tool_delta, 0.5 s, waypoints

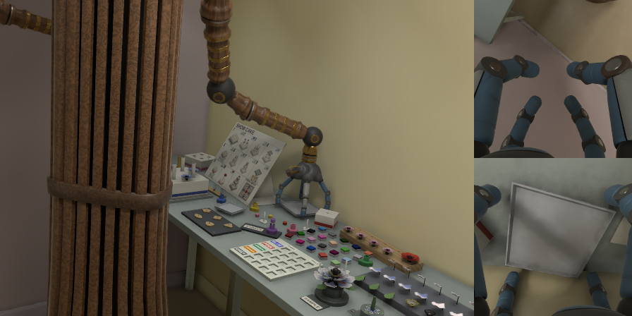R 341 673 1930, -1 100 0, 9 0 100, 181, tips 0 -101 179, 100 0 179, 0 100 179, -99 -1 179. L -658 387 2127, 0 100 0, 49 0 -87, 60, tips 0 40 179, 40 0 179, 0 -40 178, -39 0 179. Base. Camera 709, 3 25 97, 99 -10 0

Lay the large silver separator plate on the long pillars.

R500500513499499500488t500506500i493500500m500494500r507501500 L499500500500500500501t500500500i500500500m500499500r499500500 B500500500
